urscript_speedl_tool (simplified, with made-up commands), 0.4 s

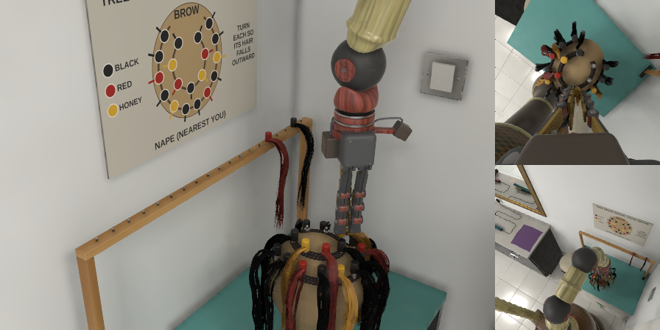R 169 526 833, 1 100 0, -10 0 99, 12. Base. Camera 1543, 0 45 89, 100 0 0

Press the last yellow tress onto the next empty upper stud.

speedl(in_tool([-0.001, -0.001, 0.009, 0.00, 0.00, 0.00]), a=5)
rq_move(255)
set_base([0.000, 0.000, 0.000])
